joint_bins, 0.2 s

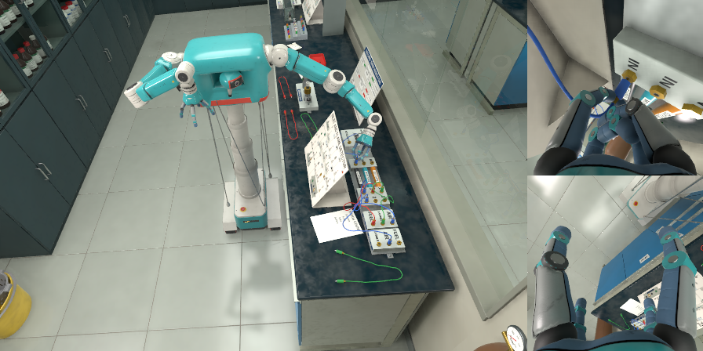R joints 86 40 -46 103 99 -115 -8, 400 -121 1290, 0 0 -100, 0 100 0, 126, tips 0 -73 123, 72 0 123, 0 72 123, -72 0 123. L joints 15 65 -31 35 -35 64 77, 409 643 929, 61 -46 -64, -53 36 -77, 0, tips 0 -18 96, 8 0 122, 0 17 68, -8 0 122. Torso joints 615. Base. Camera 1650 225 2226, -67 -4 -74, 3 100 -8

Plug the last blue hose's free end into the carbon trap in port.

128 128 128 128 128 128 128 255 128 128 128 128 128 128 128 128 128 128 128 128 130 125 127 123 127 130 126 0 128 128 128 131 128 133 128 128 128 124 128 132 128 128 128 128
